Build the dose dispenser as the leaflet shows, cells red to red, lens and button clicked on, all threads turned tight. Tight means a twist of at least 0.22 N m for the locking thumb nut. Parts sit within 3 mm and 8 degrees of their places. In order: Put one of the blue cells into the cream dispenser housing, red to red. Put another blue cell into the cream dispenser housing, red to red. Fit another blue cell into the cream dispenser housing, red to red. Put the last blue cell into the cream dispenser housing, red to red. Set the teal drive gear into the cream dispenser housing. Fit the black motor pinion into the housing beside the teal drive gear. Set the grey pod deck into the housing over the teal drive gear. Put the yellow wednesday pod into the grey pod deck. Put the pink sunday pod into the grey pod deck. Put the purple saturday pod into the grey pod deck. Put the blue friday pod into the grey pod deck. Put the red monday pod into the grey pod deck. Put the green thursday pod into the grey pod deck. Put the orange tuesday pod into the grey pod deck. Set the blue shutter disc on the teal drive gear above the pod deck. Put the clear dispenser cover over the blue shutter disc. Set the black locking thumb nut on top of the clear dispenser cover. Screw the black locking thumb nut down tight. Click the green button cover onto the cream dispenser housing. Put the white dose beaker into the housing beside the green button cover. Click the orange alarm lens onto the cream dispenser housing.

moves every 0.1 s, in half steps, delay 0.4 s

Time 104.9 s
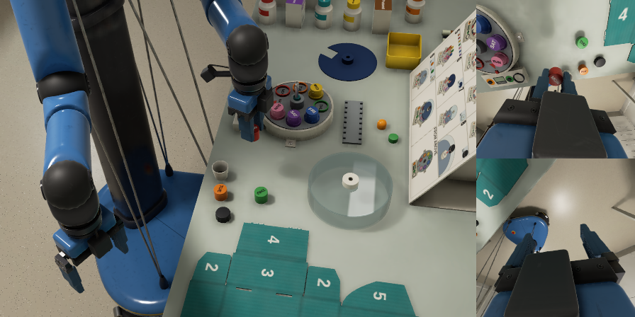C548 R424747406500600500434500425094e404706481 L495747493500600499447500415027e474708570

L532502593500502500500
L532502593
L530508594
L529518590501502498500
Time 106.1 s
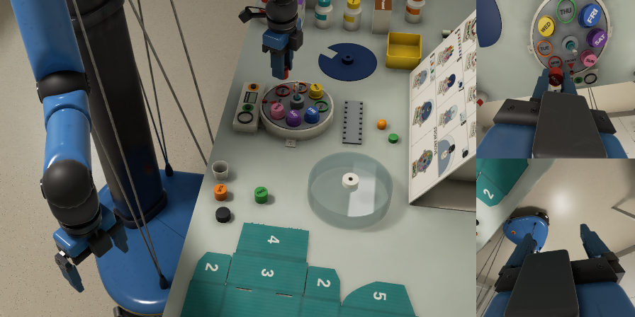C548 R424747406500600500434500425094e404706481 L512758543500600500445500416027e454706599

L500514500
L500528500
L500526500
L500518500
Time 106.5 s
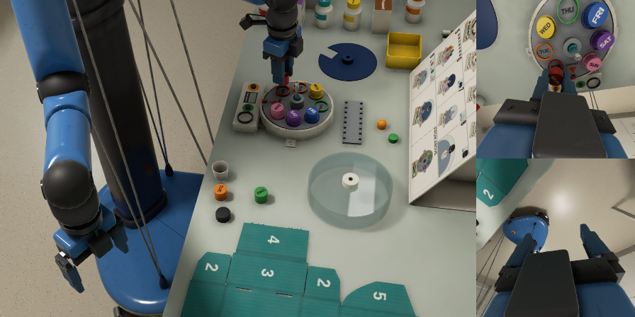C548 R424747406500600500434500425094e405706481 L512760543500600500445500416027e454706599

L500512500
L500508500
L500508500
L500508500
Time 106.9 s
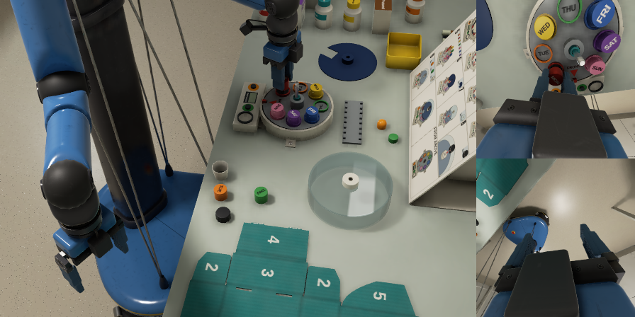C548 R424747406500600500434500425094e405706481 L512765543500600500445500416027e454706599

L500506500
L500504500
L500502500
hold
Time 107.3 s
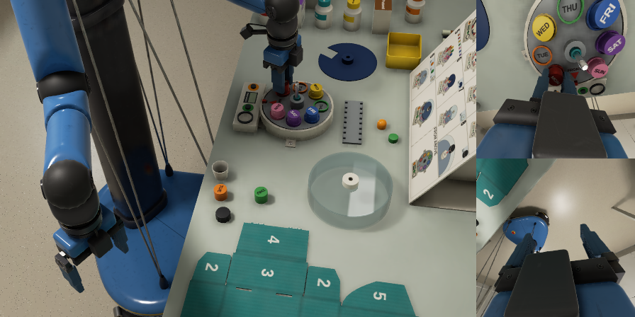C548 R424747406500600500434500425094e405706481 L512768543500600500445500416027e454706599

hold
L500500500500502500513
hold
hold
